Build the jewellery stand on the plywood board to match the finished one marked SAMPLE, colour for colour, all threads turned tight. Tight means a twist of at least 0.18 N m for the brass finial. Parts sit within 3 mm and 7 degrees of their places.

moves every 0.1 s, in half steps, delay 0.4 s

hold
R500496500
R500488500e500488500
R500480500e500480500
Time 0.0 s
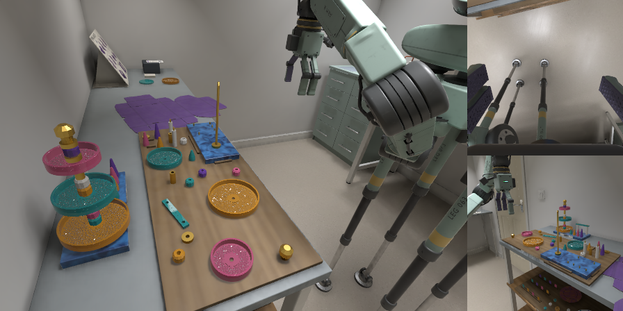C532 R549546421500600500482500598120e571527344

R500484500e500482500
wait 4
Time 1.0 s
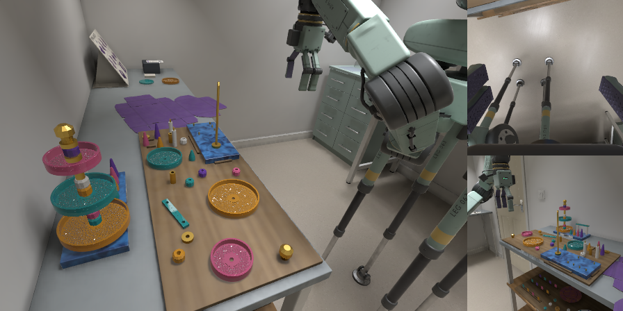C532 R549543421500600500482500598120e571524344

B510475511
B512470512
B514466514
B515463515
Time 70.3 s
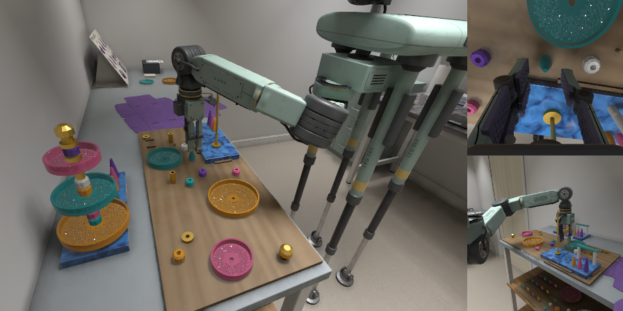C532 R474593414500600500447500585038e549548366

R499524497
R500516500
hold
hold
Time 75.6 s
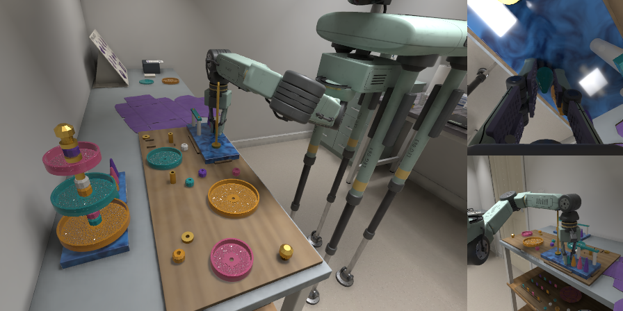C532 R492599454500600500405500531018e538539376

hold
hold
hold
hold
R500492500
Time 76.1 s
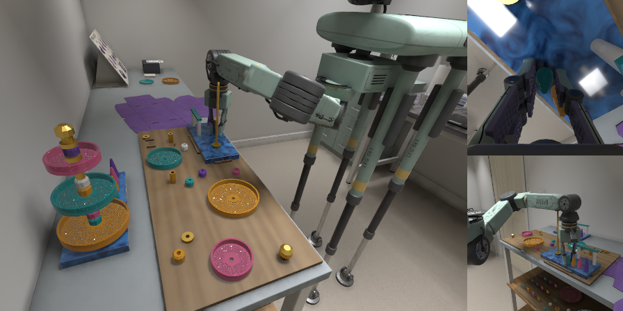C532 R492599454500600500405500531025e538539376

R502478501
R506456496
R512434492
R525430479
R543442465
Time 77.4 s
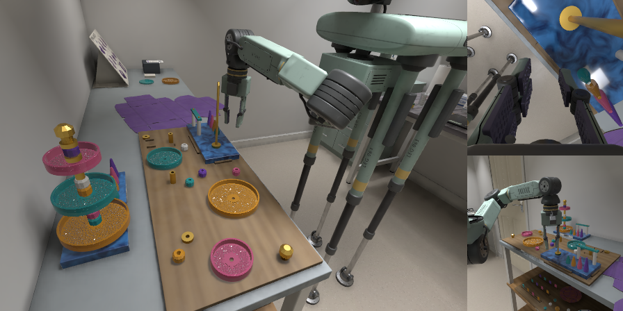C532 R508582439499600500405499531033e559537366

R522510382498518499500e609504504
R513514383498520499500e592498510
R506518381498520499500e572500512
R501520381498520499500e557498513
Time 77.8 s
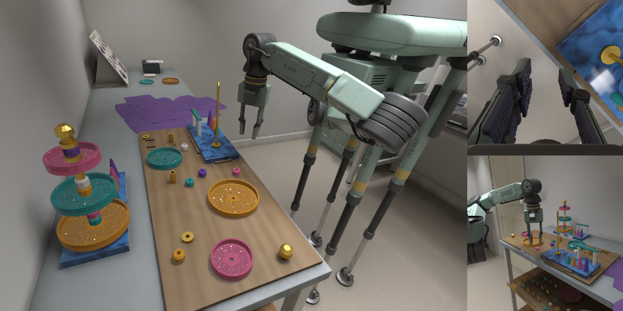C532 R520582418499600501407499536033e585543359

R497524380498520499500e543500510
R493526385498518499500e525510503
R491528386497514501500
R489530396497510501500
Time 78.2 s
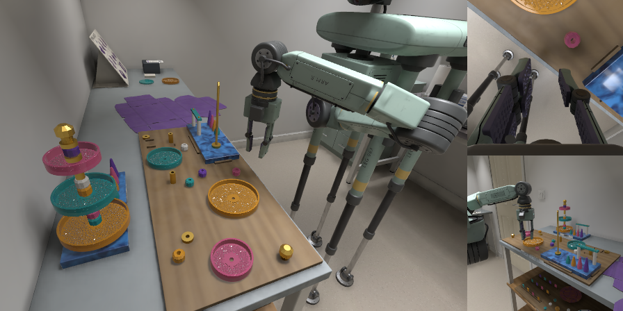C532 R523585395500600501413499548033e604544360

R492530416497506501500
R493526444
R495518473
R496508488
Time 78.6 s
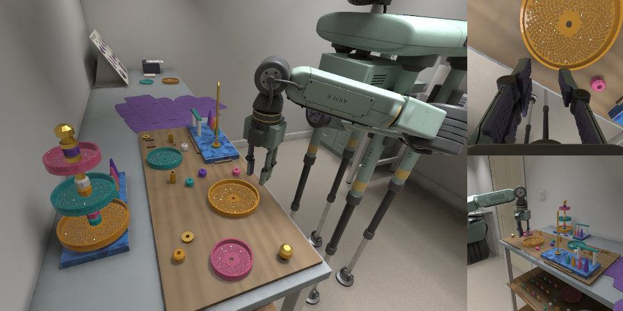C532 R522590371500600501419500559033e610547361

hold
hold
hold
hold
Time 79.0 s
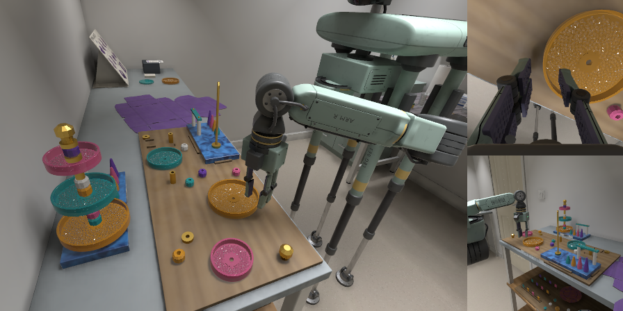C532 R521594359500600500421499561033e610551359

R500510500
R500520500
R500530500
R500532500
R502526501
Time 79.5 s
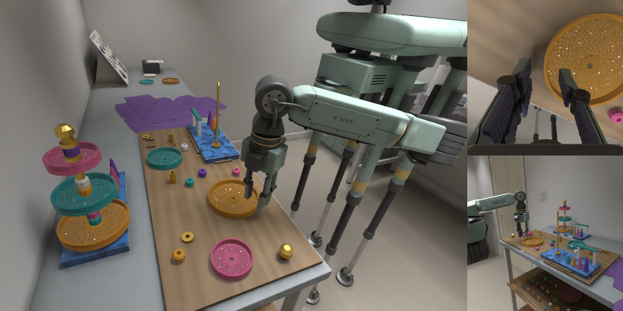C532 R521595358500600500421500561033e610551359

R500516500
R499508502
hold
hold
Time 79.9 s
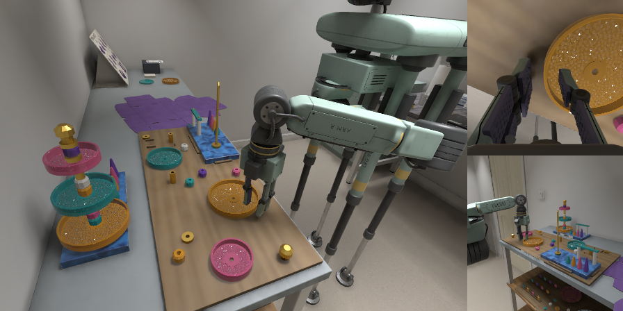C532 R521601358500600500421500561033e610554359

hold
hold
R500500500500502500467
hold
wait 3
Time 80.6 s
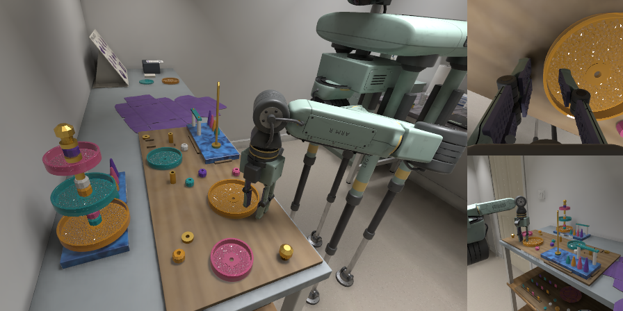C532 R521602358500600500421500561033e611555359

hold
hold
hold
hold
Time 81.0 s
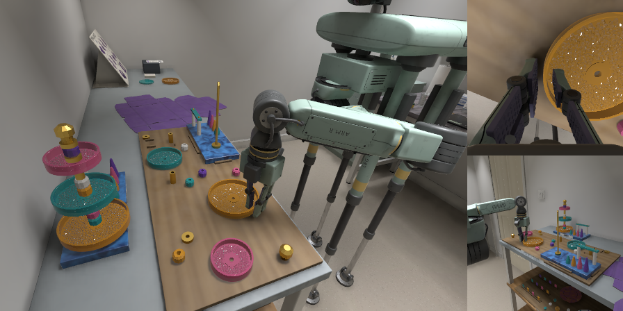C532 R521602358500600500421500562013e611555359

hold
R500492500
R500482504
R497462514
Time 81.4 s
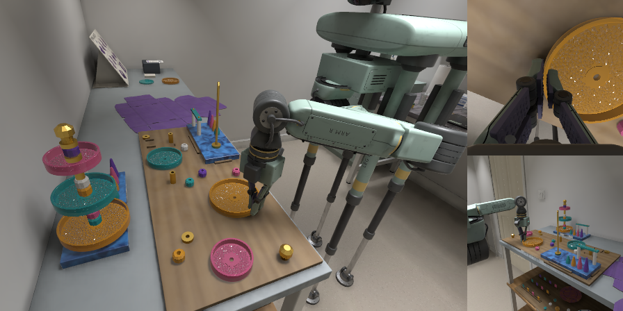C532 R521602358500600500421500562002e611555359

R495440526
R489420534
R481408540
R472404541
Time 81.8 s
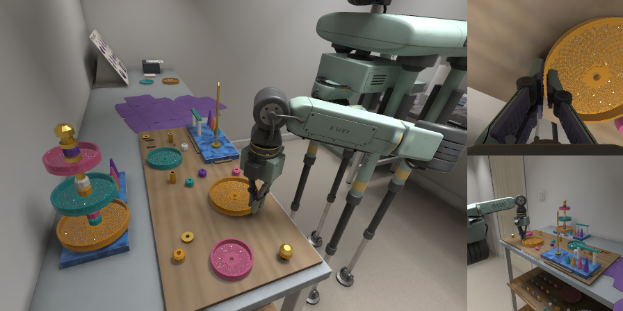C532 R521600359500600500421500562002e610554359

R467404537501502498500
R462404533501508498500
R459404532502514501500e443444515
R456406533502518501500
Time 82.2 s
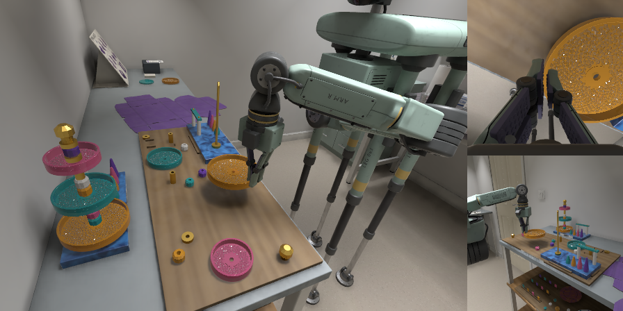C532 R518583366500600499421500562002e607546360

R455408535499518502500
R455410541499520502500
R459416549500522500500
R464424563500522500500
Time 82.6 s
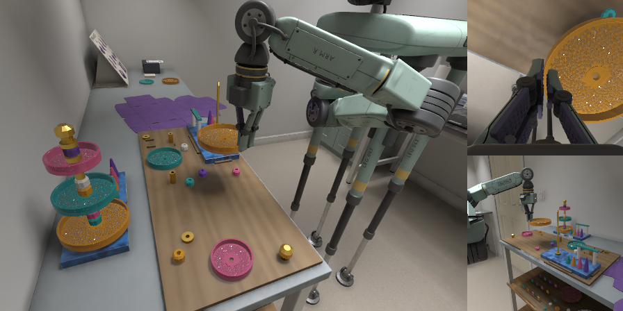C532 R510564373500600500426500567002e596535362

R474438578500520500500
R484452594499518502500e466464528
R497472601499514502500e480468525
R507488603502510501500e482478519
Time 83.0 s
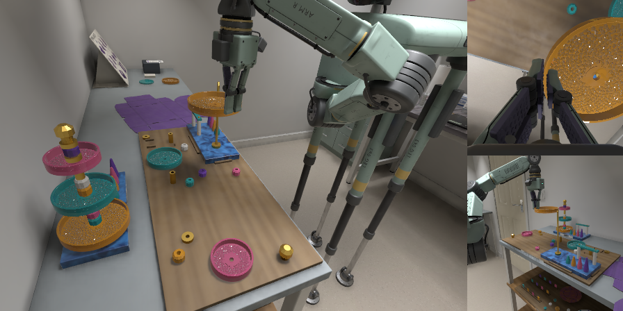C532 R501545382500600500437500577002e582525367

R512502594e481492510
R513508575e484500503
R510512548
R507510526
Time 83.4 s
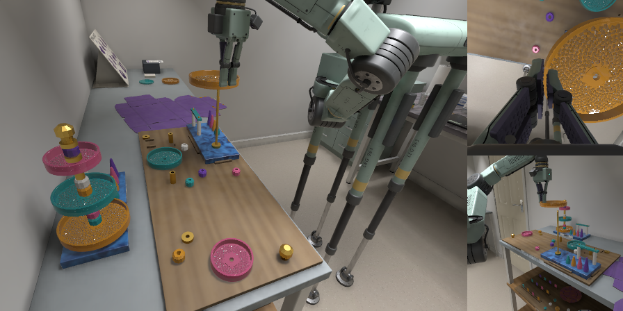C532 R499537402500600499446501584002e574518372

R503506510
hold
R500500500500500500500
hold
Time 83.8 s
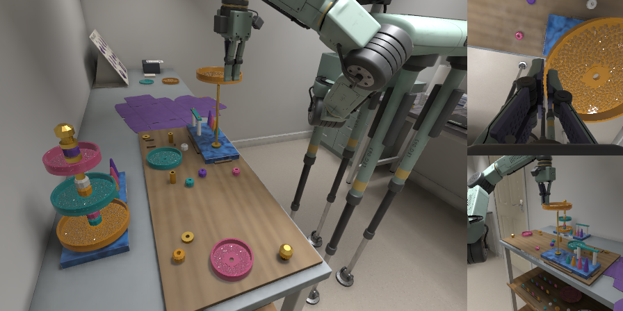C532 R501539415500600500447500585002e572516374

hold
R500500500499500502500
R500504500499500504500
R502508501498500506500
R501512498
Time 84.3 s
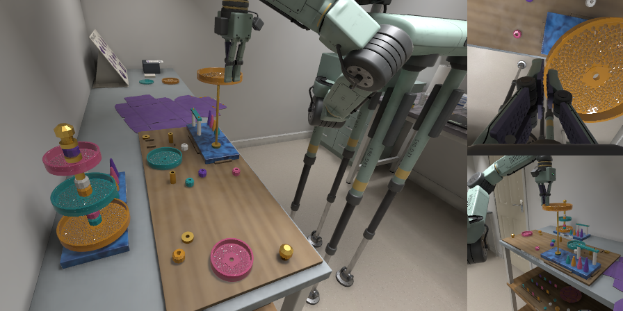C532 R501539416500600500447500585002e571517374

R501512498
R500512500
R500512500
R498514499
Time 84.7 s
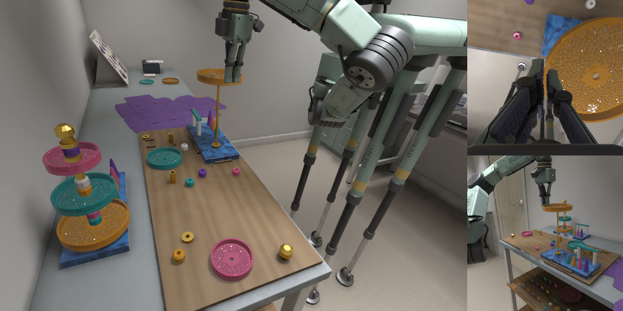C532 R501540416498600499447500585002e572517373

R498516499
R498514499
R500510500
hold
